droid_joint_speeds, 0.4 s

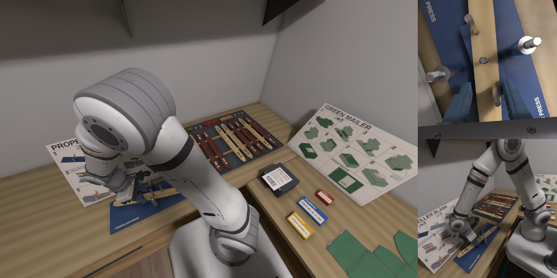R joints -49 24 120 -10 50 157, 344 278 54, -5 -27 -96, -98 19 0, 40. Torso joints 427. Base. Camera -2 118 660, 64 -28 -71, -40 -92 0

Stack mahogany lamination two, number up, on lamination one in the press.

[0.08, -0.35, -0.02, -0.02, 0.34, -0.26, 0.64, 0.000, 0.000, 0.000, 0.000]
